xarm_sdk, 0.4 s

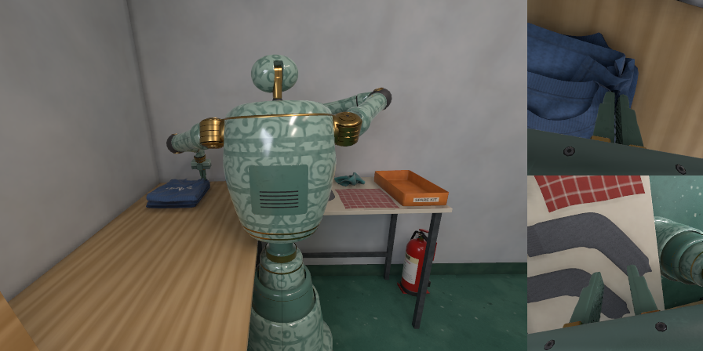R 408 -207 1057, -11 -8 -99, -99 -4 11, 30. L 581 477 879, 21 2 -98, 4 -100 -1, 4. Base. Camera -867 -11 1357, 95 7 -31, 6 -100 -4
right.set_servo_cartesian([407.5, -207.3, 1057.1, 173.5, -4.1, -87.4])
right.set_gripper_position(229)
left.set_servo_cartesian([580.9, 476.9, 879.5, -179.4, -12.0, 1.9])
left.set_gripper_position(31)
base.move(0.0, 0.0, 0.0)

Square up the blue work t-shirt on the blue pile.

right.set_servo_cartesian([407.6, -207.3, 1057.0, 173.5, -4.1, -87.4])
left.set_servo_cartesian([596.6, 473.1, 885.4, -179.3, -12.9, 1.9])
left.set_gripper_position(0)
